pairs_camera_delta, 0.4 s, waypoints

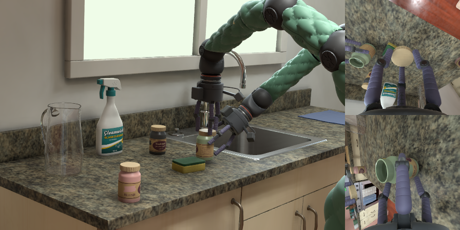R 128 100 1968, -75 65 -13, 1 21 98, 68. L 110 44 1789, -5 98 18, 15 19 -97, 51. Camera 511, 5 -98 -18

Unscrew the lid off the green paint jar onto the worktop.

R: position x=-77 y=-4 z=-4 rotation rx=-0.3 ry=+10.1 rz=+2.4 grip=-9 | L: position x=-25 y=+81 z=-59 rotation rx=-2.8 ry=+54.3 rz=+10.2 grip=-9
